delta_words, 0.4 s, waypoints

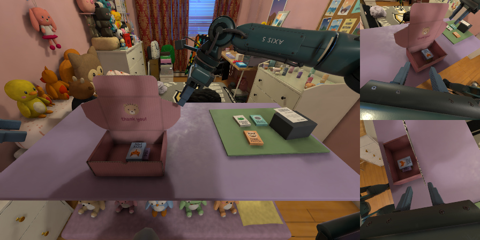R 9 212 413, -47 88 6, 11 -1 99, 40. L -349 190 225, 50 61 62, 78 0 -62, 50. Base. Head -12 36. Camera 442, 0 59 81, 100 0 0

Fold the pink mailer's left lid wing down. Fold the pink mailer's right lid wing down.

R right 2 away 5 cw 1 L right 22 up 18 away 53 tipaway 4 cw 14 tipleft 5 close 3 B500500500 E500500
